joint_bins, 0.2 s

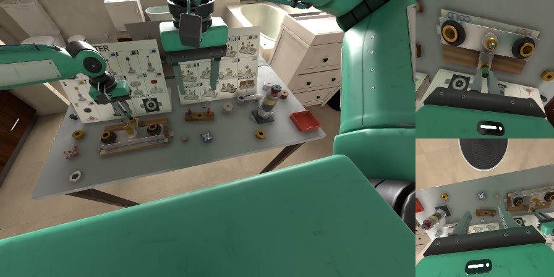R joints 112 28 -78 117 -62 100 -86, 403 -60 311, -1 0 -100, 1 100 0, 65. L joints 110 42 -115 105 101 -75 58, 575 209 112, 1 -1 -100, 0 100 -1, 13. Torso joints 599. Base. Camera 123 -16 525, 52 -13 -85, -24 -97 0

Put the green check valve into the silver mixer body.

128 128 128 128 128 128 128 151 128 128 128 128 128 128 128 0 128 128 128 128
